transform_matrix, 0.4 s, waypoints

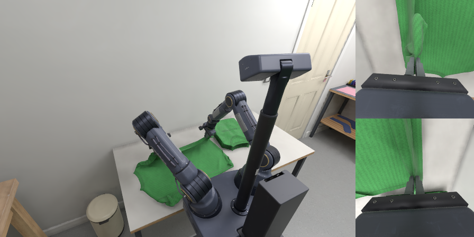R 597 -200 87, 32 0 -95, 95 8 31, 4. L 521 246 148, 22 0 -97, -97 6 -22, 4. Base. Camera -369 475 1016, 77 -34 -55, -41 -91 -1
right matrix: -0.080 0.946 0.315 0.597 0.996 0.084 0.001 -0.200 -0.025 0.314 -0.949 0.087; gripper: 0.004
left matrix: -0.060 -0.973 0.225 0.521 -0.998 0.062 -0.001 0.246 -0.013 -0.224 -0.974 0.148; gripper: 0.004
base: 0.000 0.000 0.000

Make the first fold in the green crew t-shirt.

right matrix: -0.078 0.926 0.368 0.581 0.996 0.084 0.001 -0.201 -0.030 0.367 -0.930 0.072; gripper: 0.003
left matrix: -0.101 -0.957 0.272 0.491 -0.995 0.104 -0.003 0.242 -0.025 -0.270 -0.962 0.121; gripper: 0.000
